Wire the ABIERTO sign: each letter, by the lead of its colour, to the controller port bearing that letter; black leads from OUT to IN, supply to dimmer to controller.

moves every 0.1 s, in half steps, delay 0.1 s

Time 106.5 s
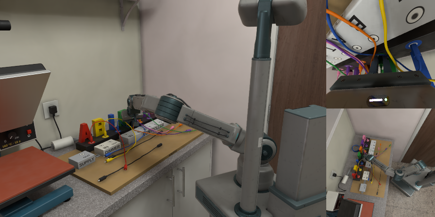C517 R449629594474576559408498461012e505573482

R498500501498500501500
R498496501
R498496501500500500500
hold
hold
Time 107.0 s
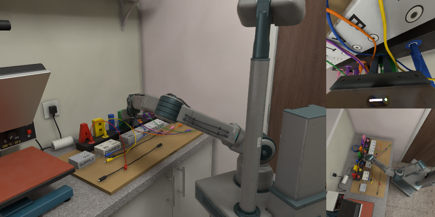C517 R449629594475577558408499462012e505573482

R498496501501500502510
R498496501501500502508
hold
hold
R505490493
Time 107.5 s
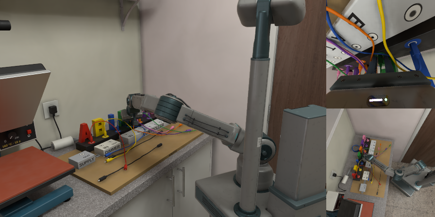C517 R449629594474577559408498462020e505573482

R510472479
R517448462500498500500
R526432446
R540422437497496499500
R554422434493490495500
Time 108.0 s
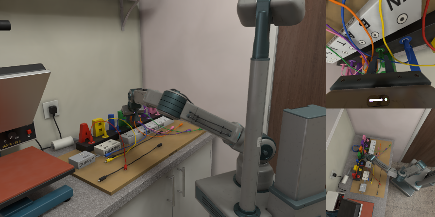C517 R451621588474577558408498461020e509565474

R568432443487482491500e560422467
R582448454478476489500
R588466466474470484500
R591478480472464481500
R588488493473462478500
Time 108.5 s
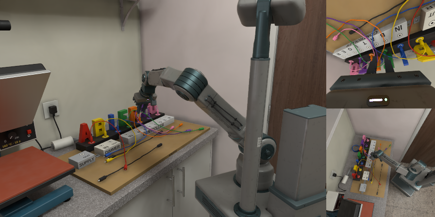C517 R471603572471586542417499444020e526544468

R586492501474462475500
R582496507476462474500
R580498511477462472500
R577502515480462470503
R576502517482462469500
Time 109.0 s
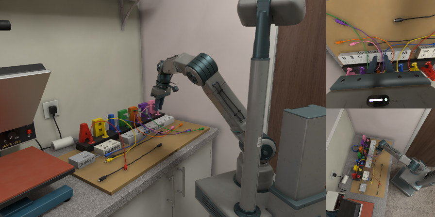C517 R491600572480597514439499421020e535535483

R574504518484462468500
R574506521487462466500
R572510522489462465500
R570512523491462464500
R569514525495462464503
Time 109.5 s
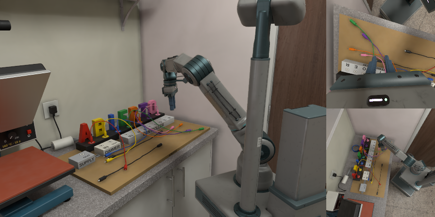C517 R514602577511599497475500403023e533538495

R569516525497462463500
R567520526500462464500
R566526527501462463500
R563530526506462463500
R561538527509462464500
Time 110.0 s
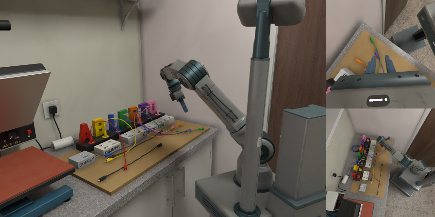C517 R532607585543590505511500401026e528543497

R557546529510462468500
R553556529511464469500
R542562526511468474500
R530562523511474478500
R520556517511482486500
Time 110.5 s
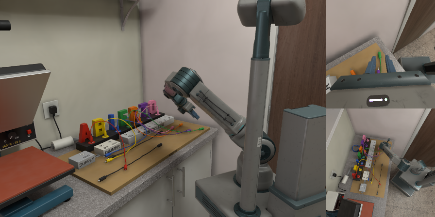C517 R547621592562573530543500410026e521549492

R512544510507488492500
R505528504504494495500
hold
R500502500
hold
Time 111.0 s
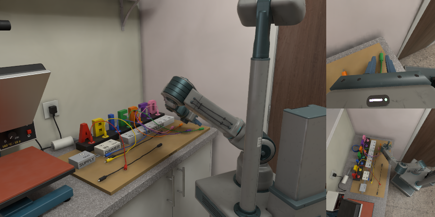C517 R550631595564565540552501415026e515557490

hold
hold
R513508507498504501493
R524516512498510501500
R525526514499510498500
R515532508500506500500
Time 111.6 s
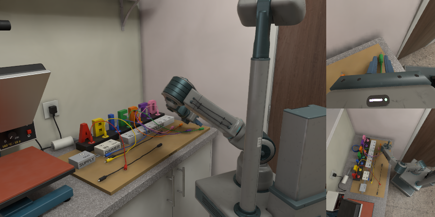C517 R552632596565566538550501414019e515557494

R508530503
R505522502500502500500
R501512502
R498506501
hold
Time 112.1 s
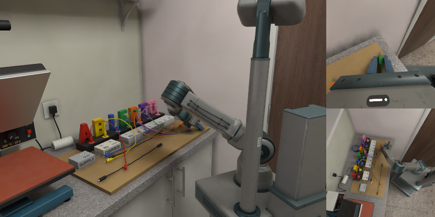C517 R555639597567566535546500411019e513562497

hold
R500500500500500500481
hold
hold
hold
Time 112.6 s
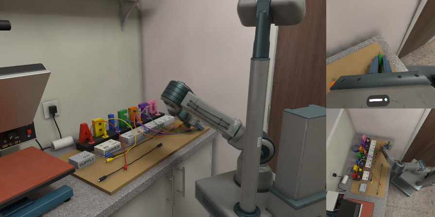C517 R555639597567565535546500411013e513562497

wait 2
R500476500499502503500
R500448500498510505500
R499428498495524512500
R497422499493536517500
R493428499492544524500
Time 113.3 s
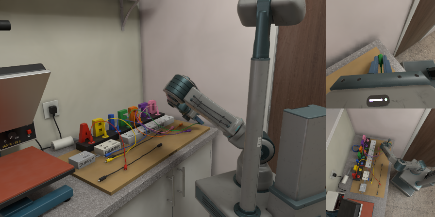C517 R554627597566570525535501406013e517556499

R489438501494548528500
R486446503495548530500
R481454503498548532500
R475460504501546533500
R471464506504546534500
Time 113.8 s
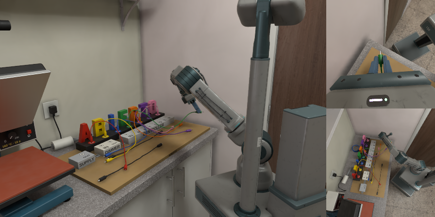C517 R551613598552586498496500400013e527550511

R468468507507544537500
R465470511512542537500
R459472512514542536500
R454474515516542537500
R451476518520540535500
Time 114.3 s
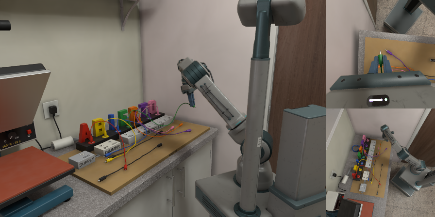C517 R540603600514599492452499412013e535545517

R447476520524538533500
R441478526527538531500e510476468
R434478529529536530500
R430478534531534529500
R422478540534532527500
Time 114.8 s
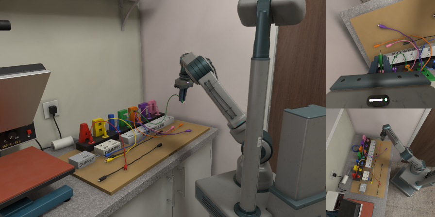C517 R524597607485598515425499434013e538540511

R415478548534530523500
R409478555532526519500
R404482562531520518500
R401486566528518515500
R403504565524514512500
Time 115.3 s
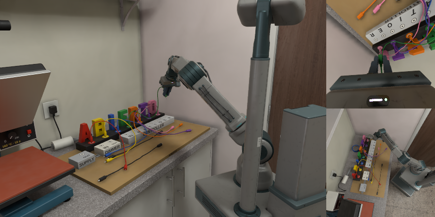C517 R503592620475586544412498453013e530544506

R412530561523510511500
R449570537
R489602510505500502500
R517606489
R528592479
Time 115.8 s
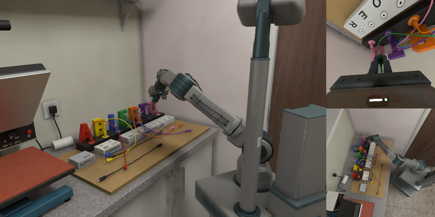C517 R486607631473576559408498461013e520557511

R532570475
R531554477
R525536483
R516522487
R508510494
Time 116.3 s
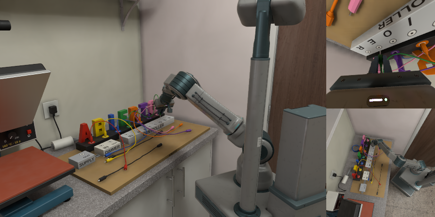C517 R494623626473576559408498461013e521554507

hold
hold
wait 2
R500504500
R502506499
R502508499
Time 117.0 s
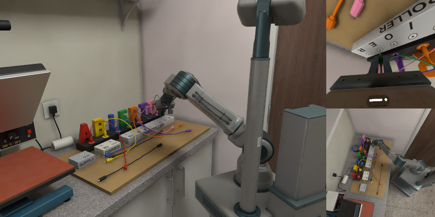C517 R494624625473576559408498461013e521554507

R500510500
R501514502
R501514502
hold
R500516500
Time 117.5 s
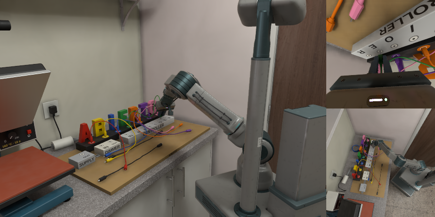C517 R494625625473576559408498461013e521554507

hold
hold
R500504500499500498500
R498494501503500501500
R498488501513500507500
R498486501523500511500
